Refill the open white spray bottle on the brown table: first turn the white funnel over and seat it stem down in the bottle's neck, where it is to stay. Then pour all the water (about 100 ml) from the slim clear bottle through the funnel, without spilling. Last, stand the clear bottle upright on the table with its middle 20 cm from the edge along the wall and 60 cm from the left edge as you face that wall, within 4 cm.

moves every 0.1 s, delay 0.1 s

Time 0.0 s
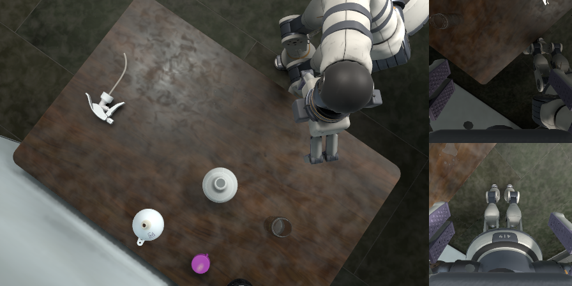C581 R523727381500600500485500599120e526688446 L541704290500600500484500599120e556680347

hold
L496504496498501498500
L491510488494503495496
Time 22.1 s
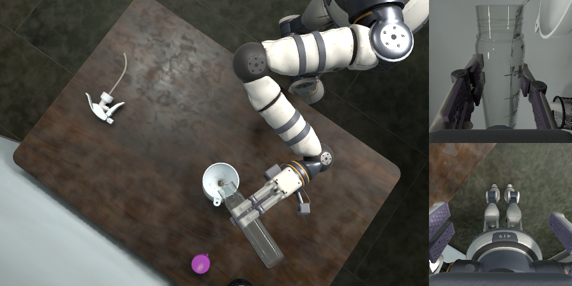C581 R523727381500600500485500599120e526688446 L513756248420483443487599488044e519741330

hold
L500499501499500500500
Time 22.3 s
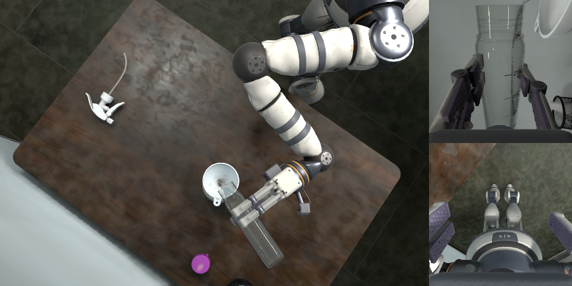C581 R523727381500600500485500599120e526688446 L513756248420483443488599488044e519741330

hold
L500499500499500499500
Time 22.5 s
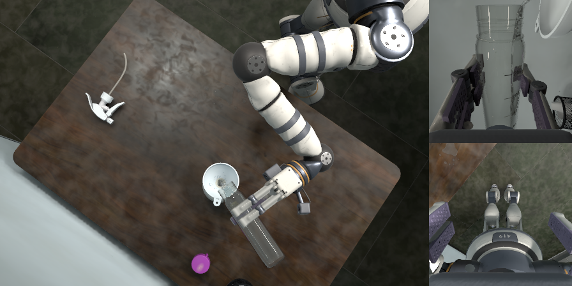C581 R523727381500600500485500599120e526688446 L513756248420483443488598488044e519741330

hold
L500500500499500499500
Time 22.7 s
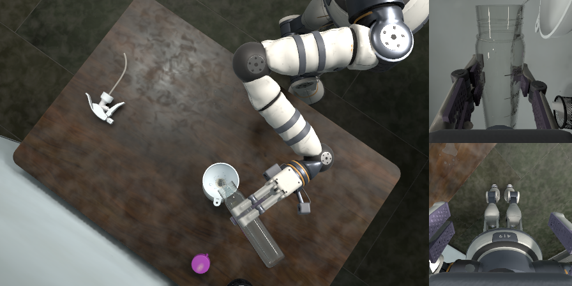C581 R523727381500600500485500599120e526688446 L513756248420483443488599487044e519741330

hold
L500499501
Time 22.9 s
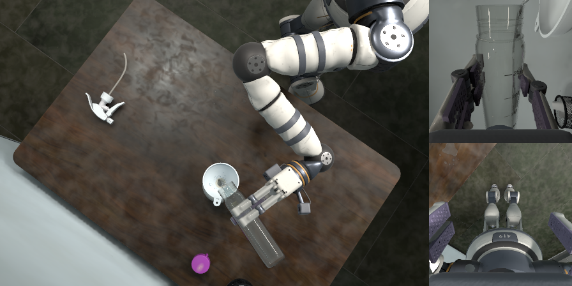C581 R523727381500600500485500599120e526688446 L513756248420483443489598487044e519741330

L500498500499500499500
hold
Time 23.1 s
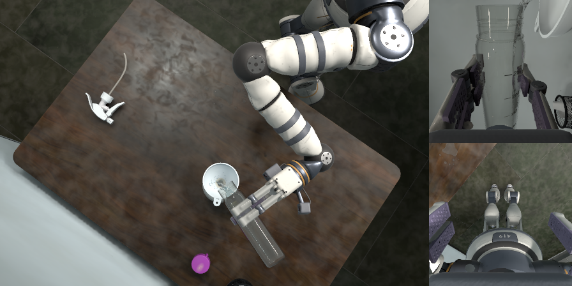C581 R523727381500600500485500599120e526688446 L513755248419483443489598486044e519741330

L500499500498500499500
L500499501
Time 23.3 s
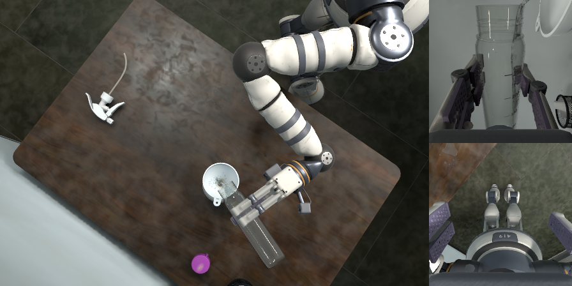C581 R523727381500600500485500599120e526688446 L513755248419483443490598486044e519741330

L499499501498500499500
hold
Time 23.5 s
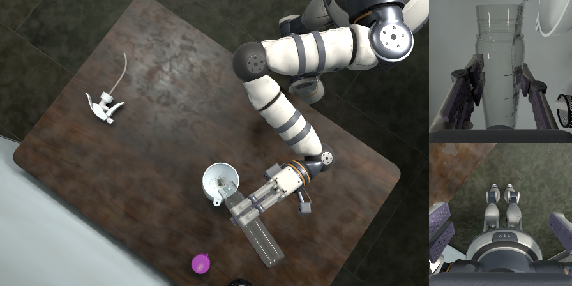C581 R523727381500600500485500599120e526688446 L513755248419483443490598484044e519741330

hold
hold
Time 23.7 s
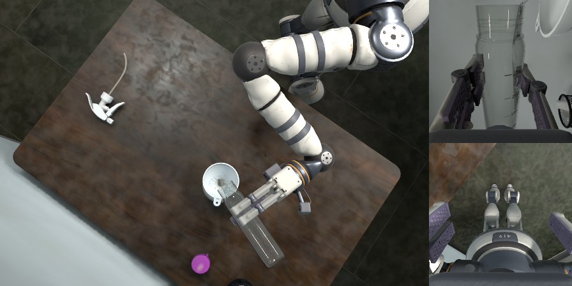C581 R523727381500600500485500599120e526688446 L512755248419483444491598483044e519742331

hold
L500499500
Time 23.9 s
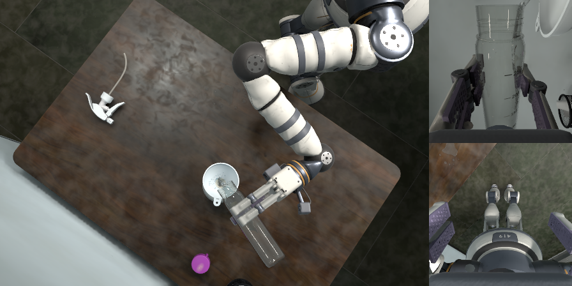C581 R523727381500600500485500599120e526688446 L512755248419483444491598483044e519742331

L500498500498500499500
L500498501497500498500
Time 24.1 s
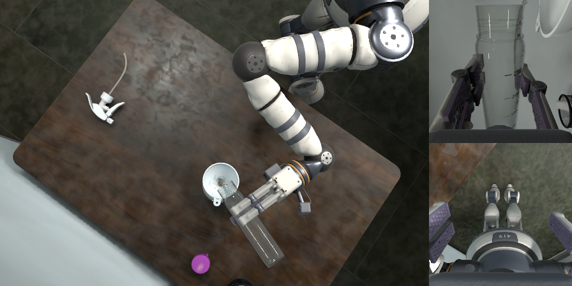C581 R523727381500600500485500599120e526688446 L512755248419483444491598483044e519742331

L499498501497500498500
L499497502496500497500
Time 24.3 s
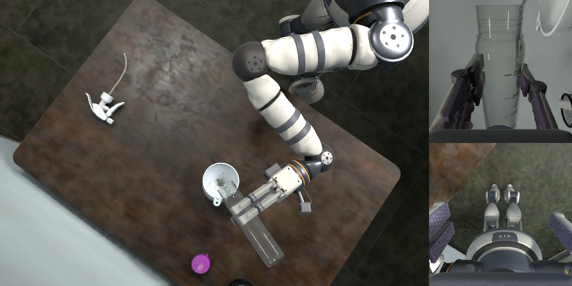C581 R523727381500600500485500599120e526688446 L512754249419483444493598481044e519742331

L499496502494500496500
L499495503493500496500
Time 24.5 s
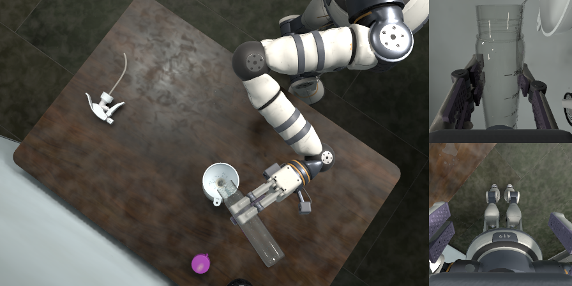C581 R523727381500600500485500599120e526688446 L512754249419483445495597478044e519742331

L498495503492500495500
L498494503491500495500
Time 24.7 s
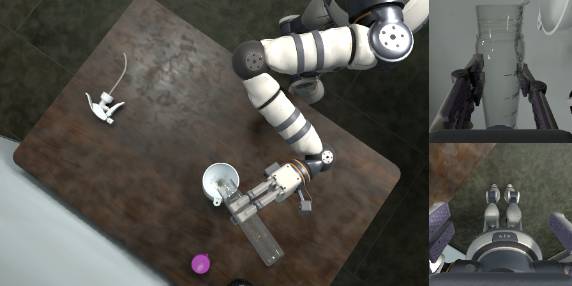C581 R523727381500600500485500599120e526688446 L512752250418483446499596472044e519744332

L498494503491500494500
L498494503491500495500
